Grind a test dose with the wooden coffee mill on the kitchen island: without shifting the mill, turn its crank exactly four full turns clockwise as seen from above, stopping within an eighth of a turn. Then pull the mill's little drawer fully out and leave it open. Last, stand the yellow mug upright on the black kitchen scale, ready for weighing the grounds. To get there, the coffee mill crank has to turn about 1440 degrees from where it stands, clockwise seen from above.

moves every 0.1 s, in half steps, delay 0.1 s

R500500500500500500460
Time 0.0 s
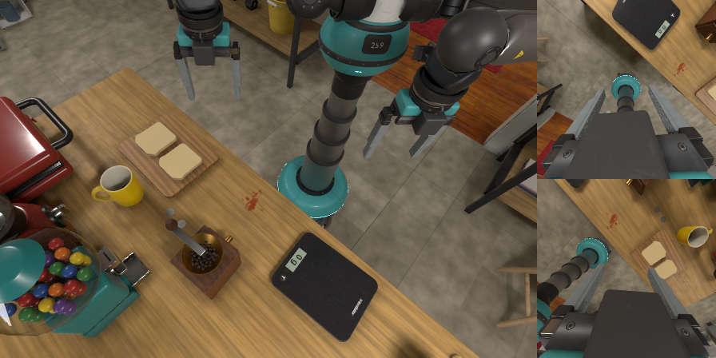C561 R476610356500600499400500497080e461552423 L560615326500600500400500497080e621567354

R500500500500500500460 L508500503
R500500500500500500460 L521500508
R500500500500500500460 L543500518
R500500500500500500460 L568500528
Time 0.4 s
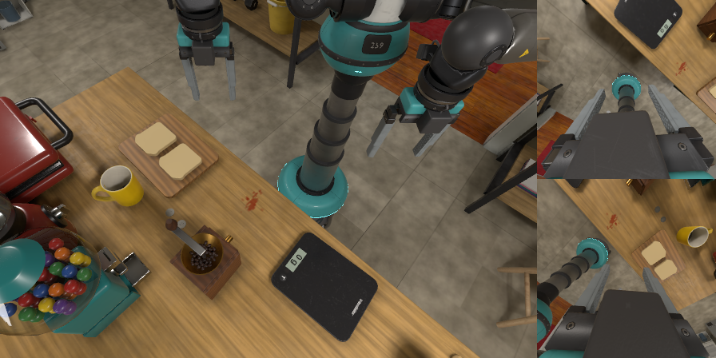C561 R476610356500600499400500497056e461552423 L563615327500600500400500497080e623567354

R501500501500500500460 L589500536
R501500501500500500460 L600500542
R500500500500500500466 L598500543e596504543
L591500539
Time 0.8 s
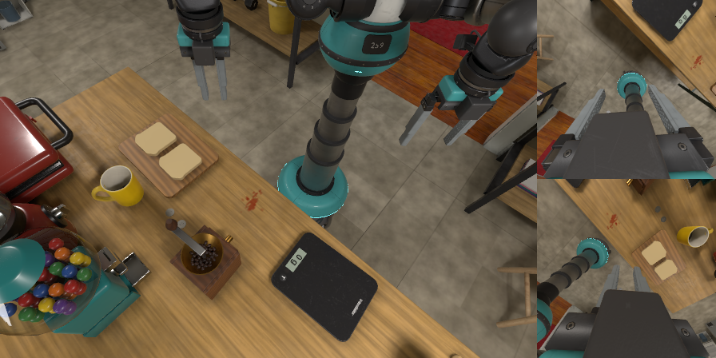C561 R476610357500600499400500497020e461552423 L582615335500600500400500497080e642568359

R500500500 L573500531
L549500521
L526500511
hold
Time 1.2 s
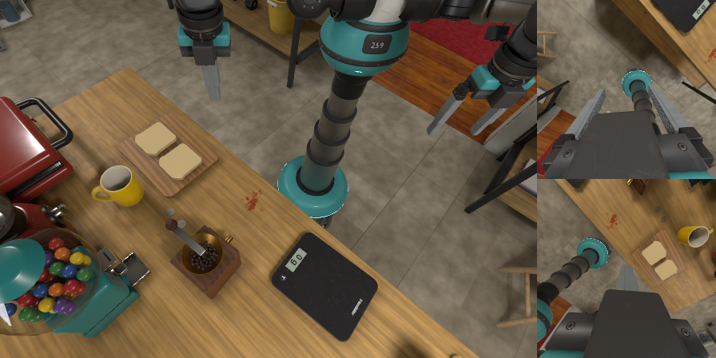C561 R476610357500600499400500497000e461552423 L596615341500600500400500497080e656570367

hold
hold
R499502499
R498508491498502504500e498504491
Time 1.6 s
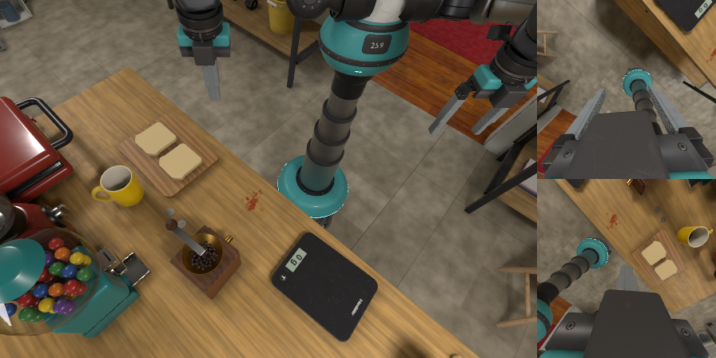C561 R476610356500600499400500497000e461552423 L597615341500600501400500497080e657570368

R495518480498504510500e491514481
R495530467495506512500e485526468
R492540456491508517500e479538462
R491546446484512518500e477550459
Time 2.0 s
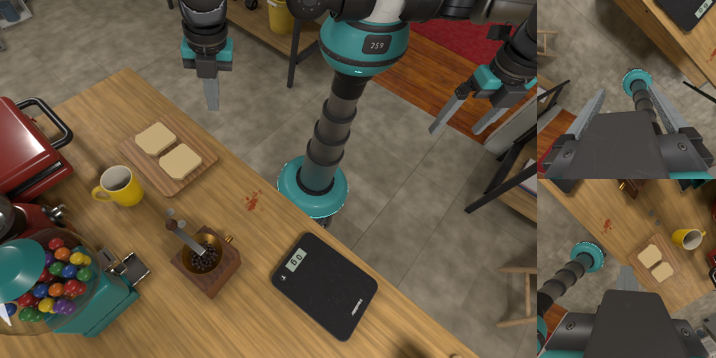C561 R475615351493600497400493500000e460555418 L597615341500600501400500497080e657570368

R493550436477516516500e475562461
R494548430470520514500e476570465
R494544430466526510500e477578472
R491536436462530505500e481580482
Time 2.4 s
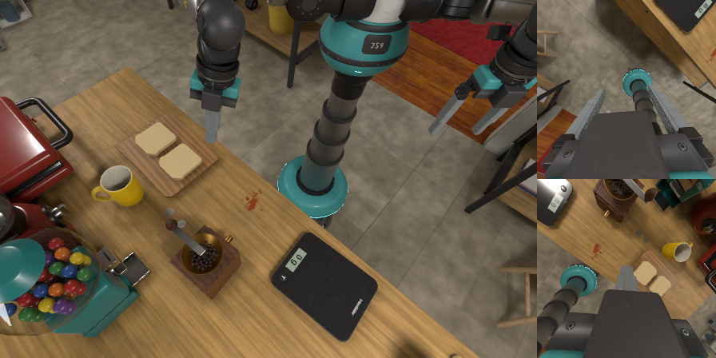C561 R473625337480596481403483516000e455567410 L597615341500600501400500497080e657570368

R487528444459532502500e483580496
R484518452459534499500e487574504
R481512464463532495500
R480508475469526496500
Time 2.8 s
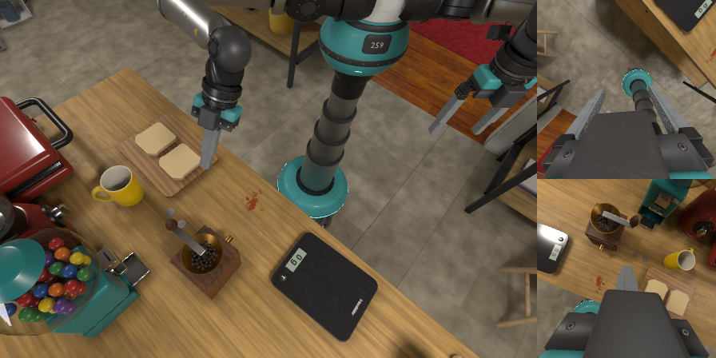C561 R470630326473588460410491543000e452583407 L597615341500600501400500497080e657570368

R482502484477520499500
R488500492489512499500
R494500497494504500500
hold
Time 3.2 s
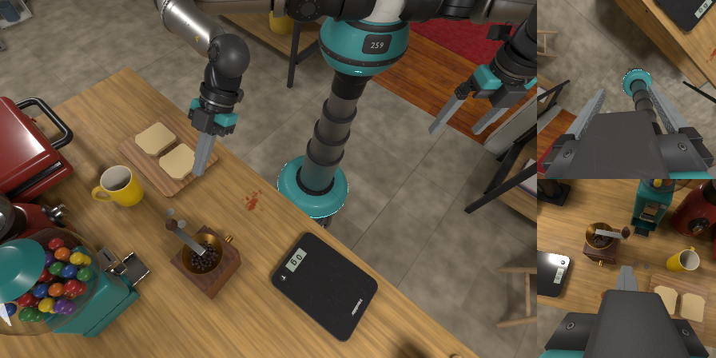C561 R467631323469582452416500554000e451591409 L597615341500600501400500497080e657570368

hold
hold
R493500490
R484498477
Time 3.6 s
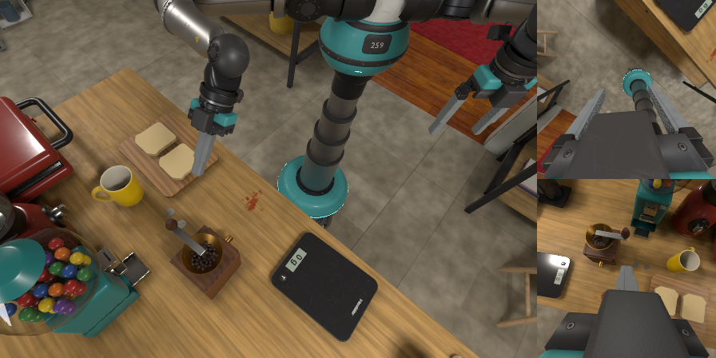C561 R467631323469582451416500554000e451592410 L597615341500600501400500497080e657570368

R470498455e507438475
R458498436e513424464
R450504421e522424447
R445510412500500500500e530436435
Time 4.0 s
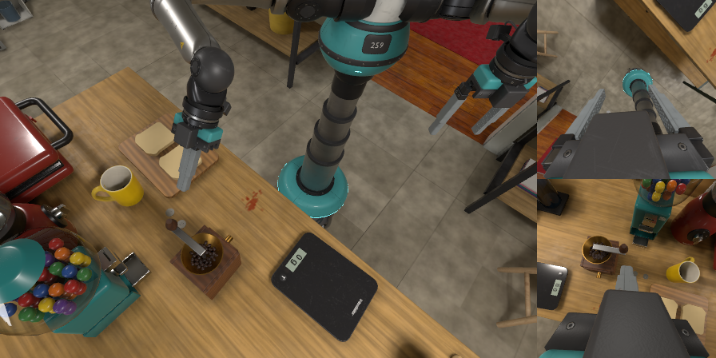C561 R460631312469582452416500554000e452580405 L597615341500600501400500497080e657570368

R446522411e535458425
R452536417
R461550436
R471558456
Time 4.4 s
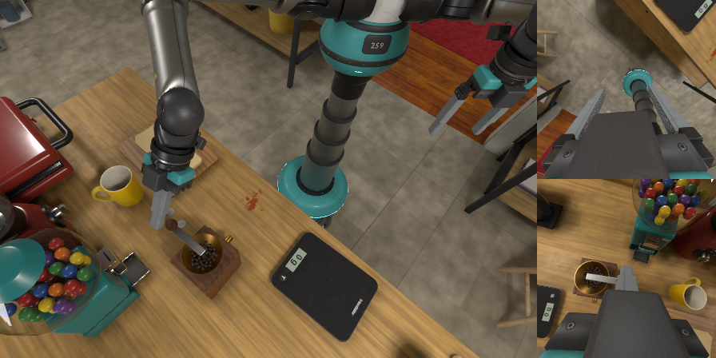C561 R450637294469582452416500554000e460570389 L597615341500600500400500497080e657570368

R483552475
R492536488
R497516497
hold
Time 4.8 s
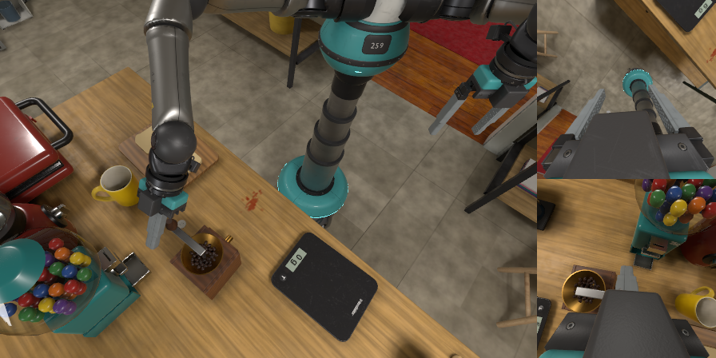C561 R447647288469582452416500554000e463573381 L597615341500600501400500497080e657570368

hold
hold
L500504500
Re500506500 L500508500e501506501
L500514500e501512501
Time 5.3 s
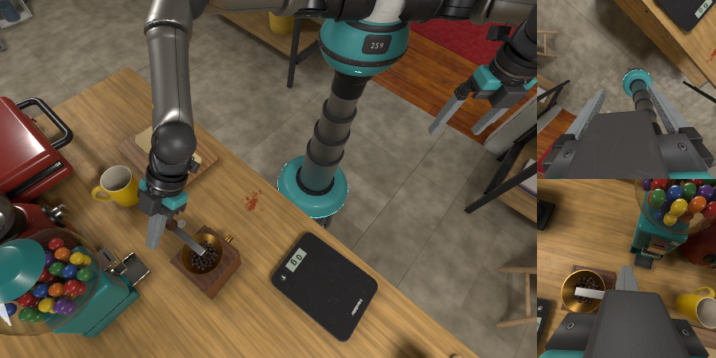C561 R447646289469582452416501554000e463573381 L597616341500600501400500497080e657570368

Re498514504 L500518500e500518500
Re500516506 L500522500e500524500
Re500520506 L500528500e500528500
R499498499e500522506 L500532500e500532500
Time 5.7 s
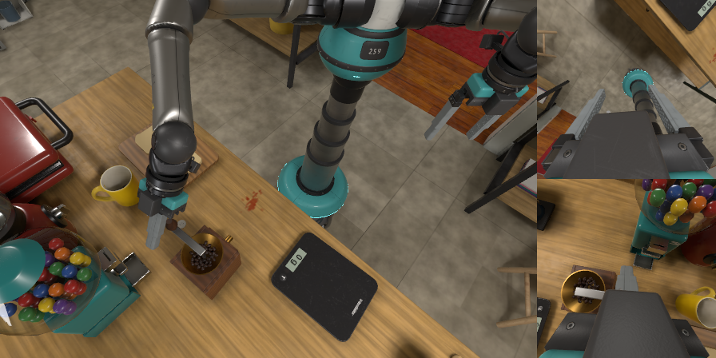C561 R447647289469582452416500554000e463576382 L597620341500600501400500497080e657574368

Re500526506 L500534500e500536500
Re500528506 L500538500e500540500
Re500530506 L500540500e500540500
Re500530506 L500542500e500542500
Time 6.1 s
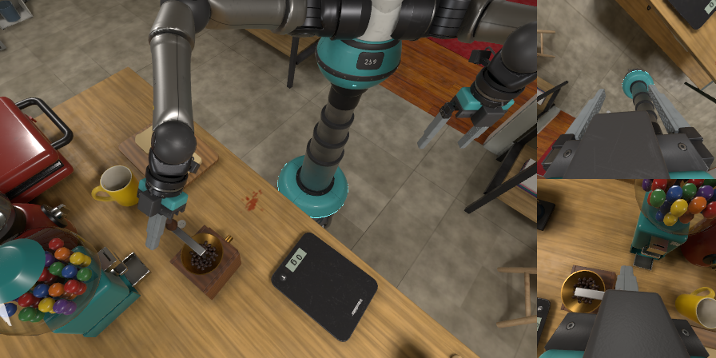C561 R446646288469582452416500554000e463582383 L597628341500600501400500497080e657582368

R500500500e501530504 L500544500e500542500
Re503528503 L500544500e500542500
Re504528502 L500544500e500542500
R500500500e504530502 L500542500e500544500
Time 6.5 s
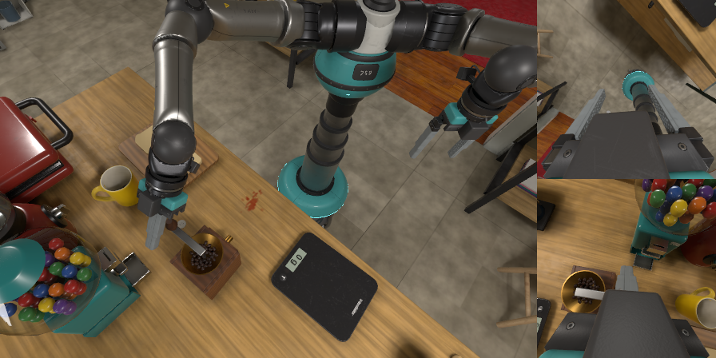C561 R446646289469582452416501554000e463588385 L597638341500600501400500497080e657591368

Re504530502 L500540500e500544500
Re506528500 L500538500e500540500
R500500500e506526500 L500534500e500536500
Re504522499 L500530500e500530500
